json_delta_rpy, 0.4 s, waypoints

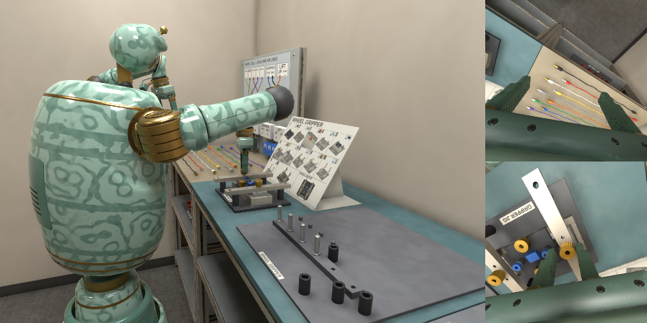R 506 -33 94, 0 0 -100, 54 84 -1, 31. L 379 299 273, 21 0 -98, -1 100 0, 110. Base. Camera -214 -864 388, 63 74 -24, 76 -65 0

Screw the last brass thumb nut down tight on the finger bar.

{"right": {"position": {"x": 0.4, "y": 0.3, "z": 0.3}, "rotation": {"roll": 0.1, "pitch": 0.1, "yaw": -0.3}, "grip": 0.00}, "left": {"position": {"x": -0.1, "y": -0.2, "z": 0.1}}, "base": {"forward": 0.0, "left": 0.1, "turn_left": 0.0}}
